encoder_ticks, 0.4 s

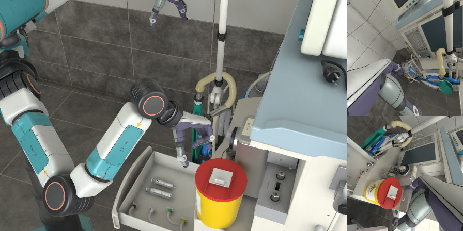R joints 20 69 26 105 63 -100 -33, 412 -559 504, 9 -48 -87, 91 39 -11, 49, tips 15 1 122, 15 94 121, 6 36 87, -8 32 78, -18 33 70. L joints 112 10 -76 82 73 -99 69, 535 -73 608, 0 0 -100, -100 0 0, 93, tips 15 10 122, 21 -103 119, 4 -105 123, -13 -106 119, -28 -101 98. Torso joints 548. Camera 106 -1135 1225, 28 68 -67, 92 -39 0
2277,2833,2343,3247,2770,906,1673,49,15,1,122,15,94,121,6,36,87,-8,32,78,-18,33,70,3322,2159,1184,2982,2878,926,2834,93,15,10,122,21,-103,119,4,-105,123,-13,-106,119,-28,-101,98,548

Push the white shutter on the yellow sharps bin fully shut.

2271,2841,2347,3248,2779,907,1678,50,15,1,122,15,95,121,6,36,87,-8,31,78,-17,32,70,3322,2160,1184,2983,2878,925,2835,93,15,10,122,21,-103,119,4,-105,123,-13,-106,119,-28,-101,98,548
